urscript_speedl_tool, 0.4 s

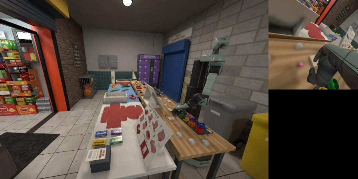R 442 503 763, 0 100 0, -77 0 63, 15, tips 22 32 129, 23 80 131, 8 52 90, -13 48 80. Base. Camera 565, 1 28 96, 100 -2 0

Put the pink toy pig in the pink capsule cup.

speedl(in_tool([0.060, -0.006, 0.001, 0.00, 0.00, 0.42]), a=5)
rq_move(222)
set_thumb([0.000, 0.000, 0.000])
set_index([0.000, 0.000, 0.000])
set_middle([0.000, 0.000, 0.000])
set_ring([0.000, 0.000, 0.000])
set_base([0.000, 0.000, 0.000])
